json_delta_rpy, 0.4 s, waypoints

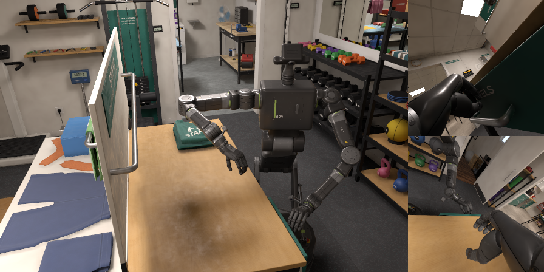R 393 -269 982, 3 8 -100, 37 93 9, 50, tips 15 14 124, 21 79 126, 4 79 125, -13 79 122, -28 82 109. L 509 -13 733, 69 -46 -56, -47 31 -83, 3, tips 15 -38 125, 21 -56 125, 4 -56 125, -13 -56 122, -28 -58 109. Base. Camera 1753 -269 1837, -89 -10 -44, -10 99 -3

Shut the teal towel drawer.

{"right": {"thumb": {"thumb_x": 0.1, "thumb_y": -0.6, "thumb_z": 0.0}, "index": {"index_x": 0.0, "index_y": -0.1, "index_z": 0.0}, "middle": {"middle_x": 0.0, "middle_y": 0.6, "middle_z": -0.1}, "ring": {"ring_x": 0.0, "ring_y": 0.2, "ring_z": 0.0}, "little": {"little_x": 0.1, "little_y": 0.2, "little_z": 0.0}}, "left": {"position": {"x": 6.7, "y": -21.5, "z": 0.2}, "rotation": {"roll": -0.1, "pitch": -0.2, "yaw": -0.1}, "grip": 0.05, "thumb": {"thumb_x": -0.1, "thumb_y": -0.5, "thumb_z": 0.0}, "index": {"index_x": 1.0, "index_y": -5.0, "index_z": 2.0}, "middle": {"middle_x": 0.9, "middle_y": -0.7, "middle_z": 0.7}, "little": {"little_x": 0.4, "little_y": -0.3, "little_z": 0.0}}}
